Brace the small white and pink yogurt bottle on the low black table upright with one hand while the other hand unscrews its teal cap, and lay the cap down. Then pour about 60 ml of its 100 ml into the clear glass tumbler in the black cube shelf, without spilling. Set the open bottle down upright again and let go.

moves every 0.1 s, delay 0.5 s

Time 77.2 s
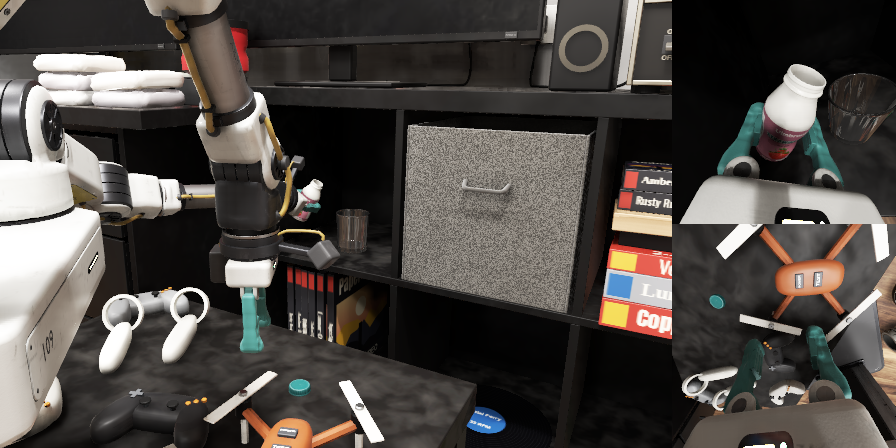C515 R474568387501600501499501400048e456455340 L481568560546527585569549447039e399542465

hold
hold
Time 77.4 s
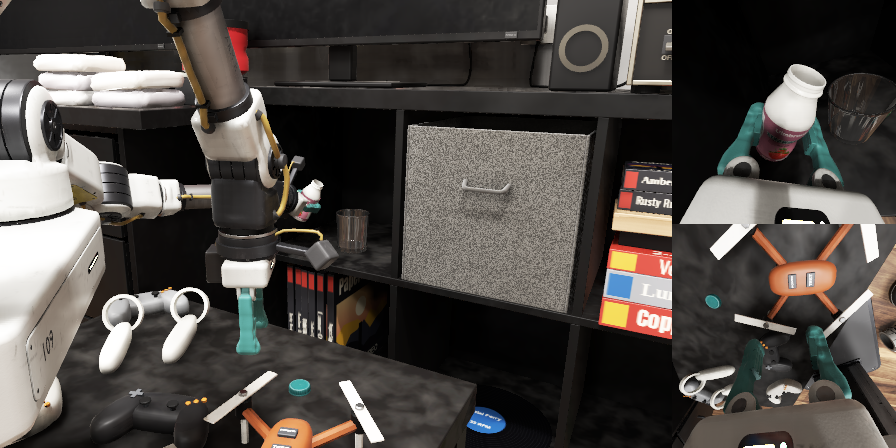C515 R473568386501600500499500400048e456455339 L481568560546527585569549447039e399542465

hold
hold
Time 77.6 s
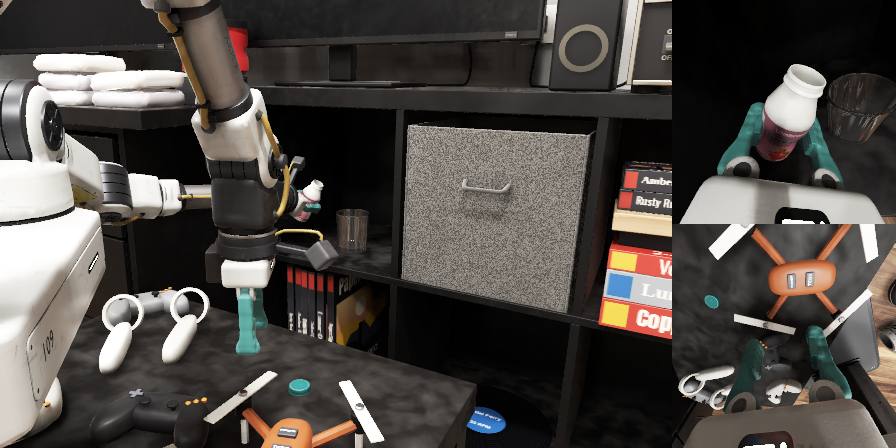C515 R473567386500600500499500400048e456455339 L481568560546527585569549447039e399542465

hold
L506493500501499503500
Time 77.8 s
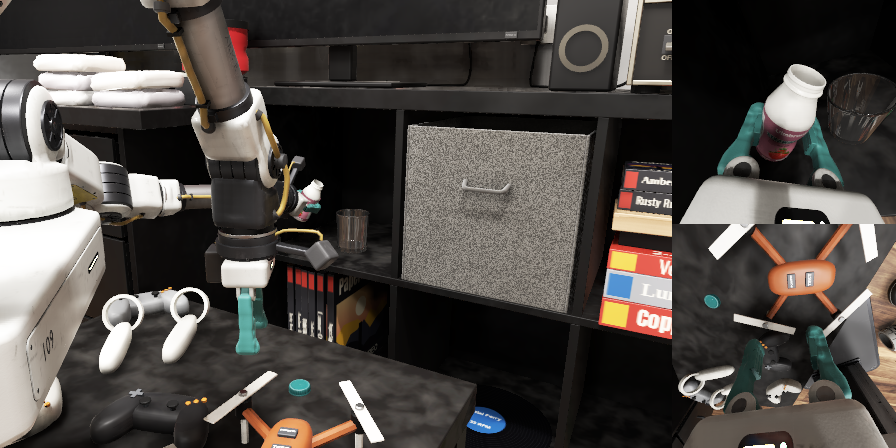C515 R473567386500600500499500400048e456455339 L481568560546527585569549447039e399542465

L512488501502499508500
L516489504505499513500
